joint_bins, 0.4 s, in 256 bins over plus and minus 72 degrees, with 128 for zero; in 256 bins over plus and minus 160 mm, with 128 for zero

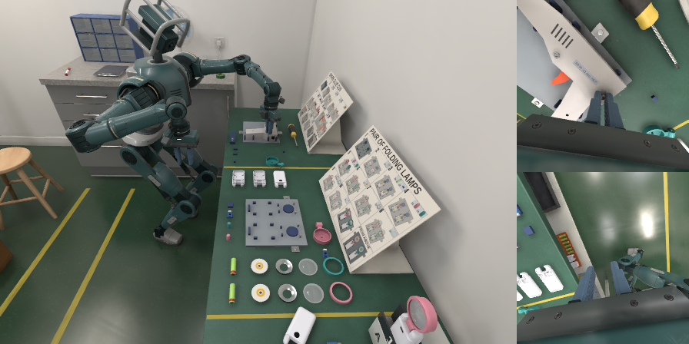R joints 122 90 -104 119 -81 105 109, 330 -409 120, 0 1 -100, -98 -19 -1, 29. L joints 100 7 -104 61 105 -84 -79, 556 25 56, 0 0 -100, 76 -65 0, 8. Torso joints 264. Base. Camera 761 -1130 695, -17 78 -61, 97 24 4

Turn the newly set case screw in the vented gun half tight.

128 128 128 128 128 128 128 67 125 128 134 127 123 124 44 0 128 128 128 128
